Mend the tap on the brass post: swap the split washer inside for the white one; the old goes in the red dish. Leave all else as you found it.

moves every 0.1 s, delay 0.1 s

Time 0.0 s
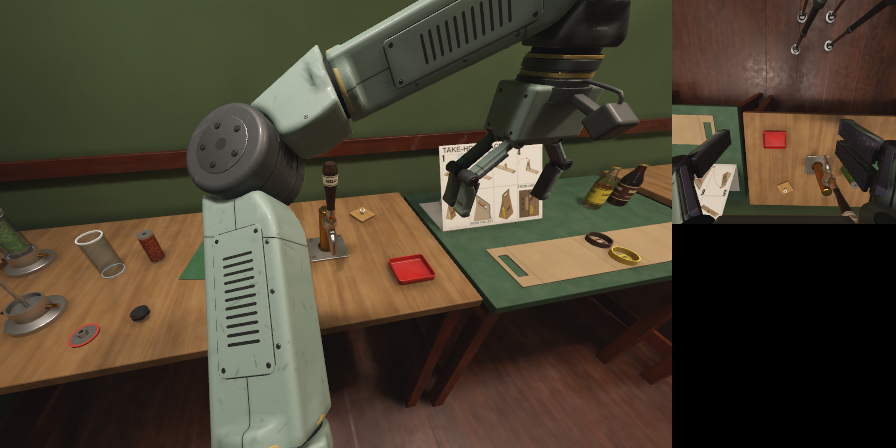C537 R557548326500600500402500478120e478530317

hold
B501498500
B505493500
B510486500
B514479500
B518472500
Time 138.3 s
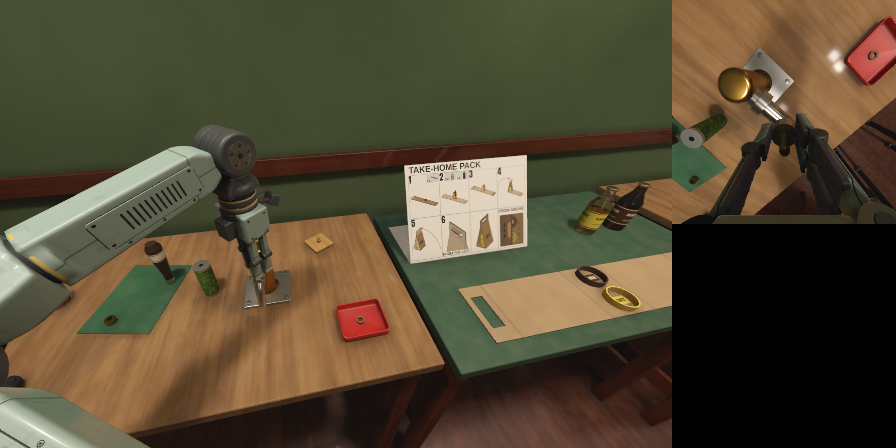C537 R458599347500600500574500433029e414557271

R501500500500555500500
R501500500500556500500e501498500
R501500500500555500500e500500500
R501500500500556500500e501498501
R501500500500552500500e501497500
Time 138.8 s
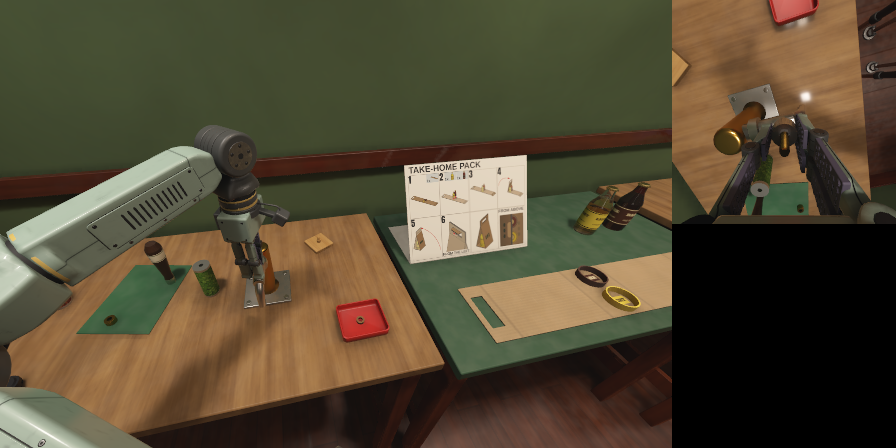C537 R458599347500600500482500402029e414557271

R501500500500534500500
hold
hold
hold
R501500500500500500510
R501500500500496500500
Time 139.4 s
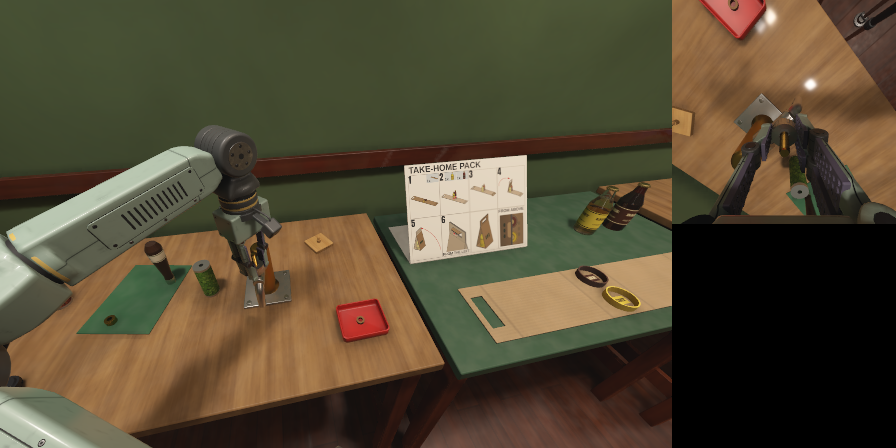C537 R459599347500600500445500416029e414557271

R500500500500477500500
R499500499500456500500
R500500499500446500500
R500500500500445500500
R500500500500444500500e504487495
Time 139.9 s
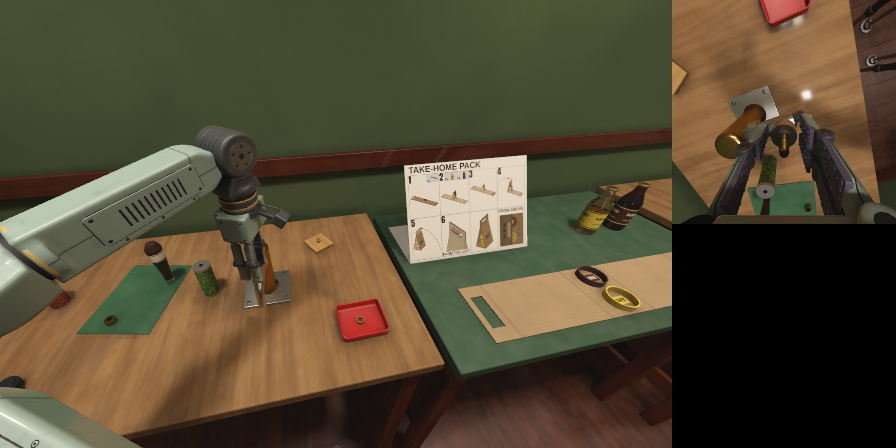C537 R459599347500600500495500400039e415552270

R500500500500444500500e502493497
R500500500500444500500e500499499
R500500500501444500500e500500499
R500500500501444500500e499502500
R500500500500444500500e500499500
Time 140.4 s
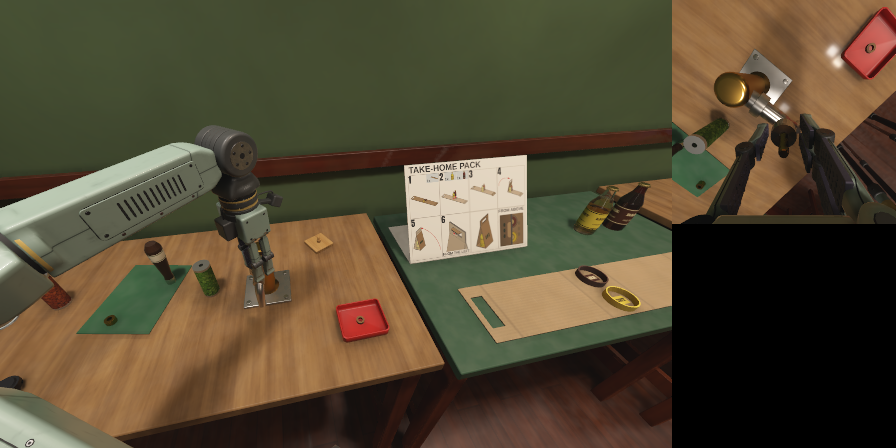C537 R459599347500600500582500443039e416548268

R500500500500443500500e500501501
R500500500500444500500e500500500
R500500500500444500500e499502500
R500500500500444500500e500499499
R500500500500445500500e500501500
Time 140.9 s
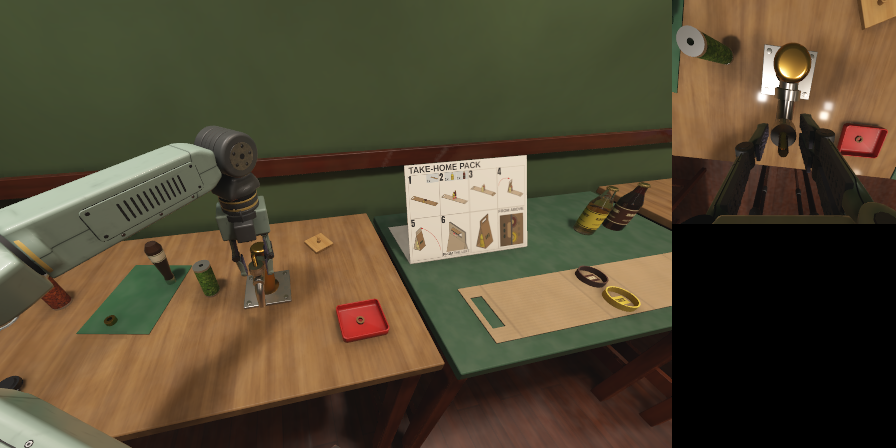C537 R459600347500600500591500541039e416549268

R500500500500444500500e500499499
R500500500500445500500e499501499
R500500500500444500500e500499500
R500500500500444500500e500500500
R500500500500443500500e500500500
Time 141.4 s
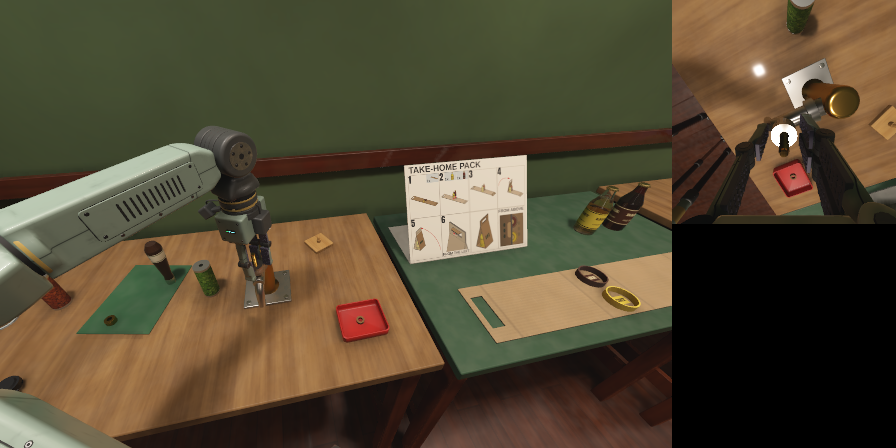C537 R459600347500600500514500599039e416549268

R500500500500444500500
R500500500500449500461
R500499500500467500500
R500500500500491500500
R500500500500520500500
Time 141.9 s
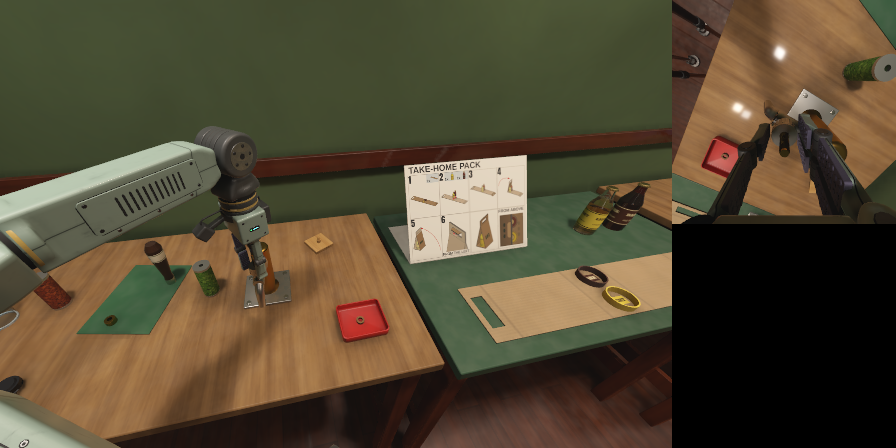C537 R459600347500600500432500573032e418544267

R500500500500542500500e492520506
R500500500500552500500
R500500500500555500500
R500500500500554500500
R500500500500553500500
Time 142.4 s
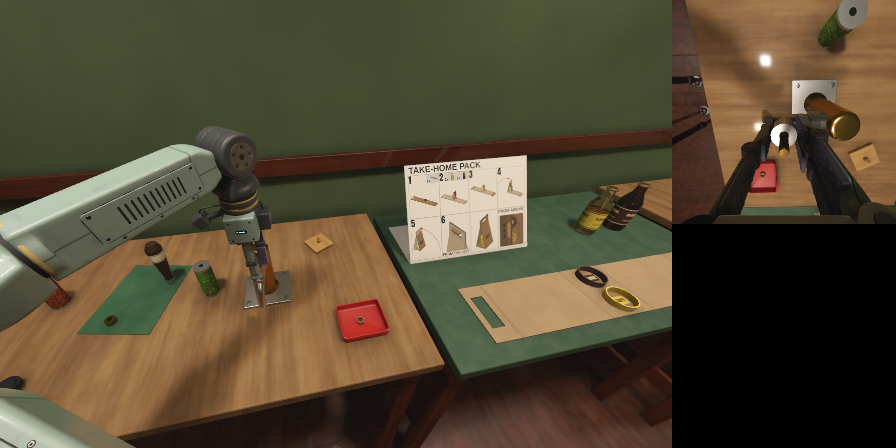C537 R459600347500600500493500600029e415552269

R500500500500553500500
R500500500500555500500e499506502
R500500500500553500500
R500500500500554500500e501497499
R500500500500553500500e501497500
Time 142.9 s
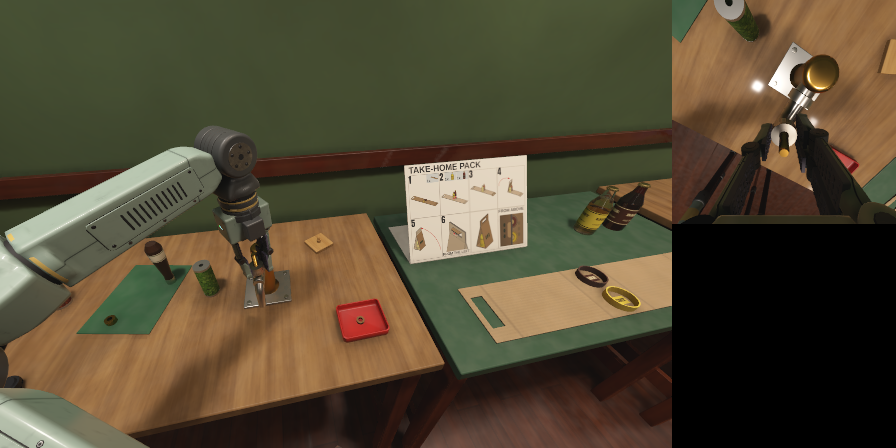C537 R459599347500600500579500561029e414558271

R500500501500553500500e501497500
R500500501500554500500e501498501
R500500501500553500500e500502502
R500500501500554500500e501498501
R500500501500553500500
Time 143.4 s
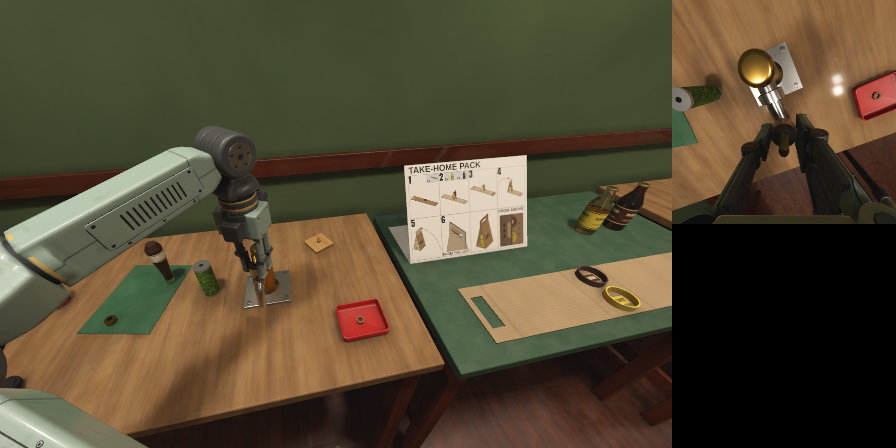C537 R458600347500600500595500469029e414557271

R501500501500553500500e500501501
R501500501500554500500e501498501
R501501501500554500500e500500501
R501501501500553500500e501497500
R501501501500553500500
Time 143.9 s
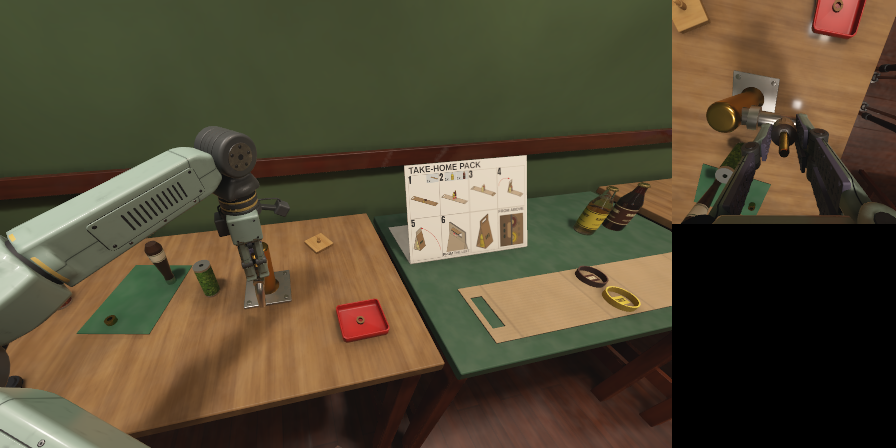C537 R458600347500600500527500404029e414558271

R501501500500554500500e501498500
R501501500500553500500e500500500
R501501500500554500500e501497500
R501501500500554500500e500500500
R501501500500555500500
